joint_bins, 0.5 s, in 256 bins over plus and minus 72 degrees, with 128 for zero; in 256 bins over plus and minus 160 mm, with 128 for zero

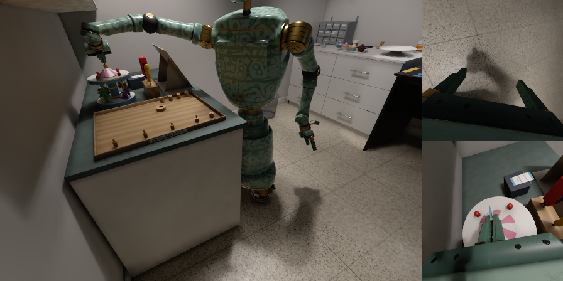R joints 132 48 -140 46 -145 125 63, 499 -675 1049, -38 -61 -69, -85 52 1, 4. L joints -43 10 -5 62 -69 -31 36, -123 392 443, 7 46 -89, 84 45 30, 110. Torso joints 237. Base. Camera 1104 468 1233, -67 -49 -55, -56 83 -6

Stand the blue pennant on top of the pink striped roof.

129 128 128 129 128 129 128 48 128 128 128 128 128 128 128 255 128 128 128 128
